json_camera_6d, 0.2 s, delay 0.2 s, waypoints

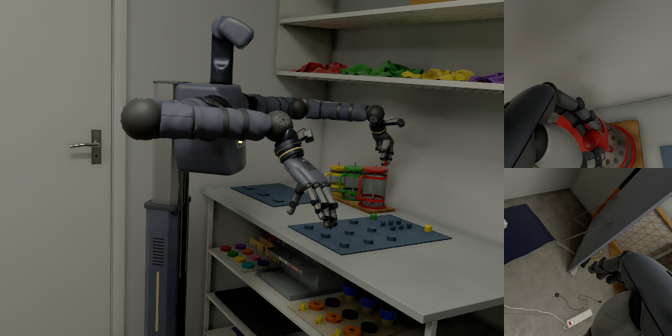R 136 110 1211, -6 98 19, 74 17 -65, 96, tips 15 -12 123, 21 106 124, 4 106 125, -13 107 122, -28 104 102. L 544 -28 2155, -5 98 18, -61 12 -78, 18, tips 16 -28 124, 24 -61 126, 6 -61 125, -10 -43 56, -22 -42 51. Base. Camera 565, 5 -98 -19
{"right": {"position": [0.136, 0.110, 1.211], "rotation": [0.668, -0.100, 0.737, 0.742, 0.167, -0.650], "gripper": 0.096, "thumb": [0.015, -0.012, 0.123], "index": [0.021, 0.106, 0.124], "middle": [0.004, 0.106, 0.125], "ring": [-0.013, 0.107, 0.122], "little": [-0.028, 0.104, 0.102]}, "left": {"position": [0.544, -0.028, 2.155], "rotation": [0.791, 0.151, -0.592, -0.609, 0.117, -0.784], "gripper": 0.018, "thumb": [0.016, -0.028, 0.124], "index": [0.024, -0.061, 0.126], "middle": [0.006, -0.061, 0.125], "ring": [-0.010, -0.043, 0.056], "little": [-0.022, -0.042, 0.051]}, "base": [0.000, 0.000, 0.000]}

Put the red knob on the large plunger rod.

{"right": {"position": [0.136, 0.110, 1.211], "rotation": [0.668, -0.099, 0.737, 0.742, 0.166, -0.650], "gripper": 0.096, "thumb": [0.015, -0.012, 0.123], "index": [0.021, 0.106, 0.124], "middle": [0.004, 0.106, 0.125], "ring": [-0.013, 0.107, 0.122], "little": [-0.028, 0.104, 0.102]}, "left": {"position": [0.520, -0.056, 2.207], "rotation": [0.977, 0.091, -0.193, -0.206, 0.171, -0.963], "gripper": 0.004, "thumb": [0.017, -0.041, 0.120], "index": [0.023, -0.053, 0.124], "middle": [0.006, -0.055, 0.123], "ring": [-0.010, -0.043, 0.055], "little": [-0.022, -0.042, 0.051]}, "base": [0.000, 0.000, 0.001]}
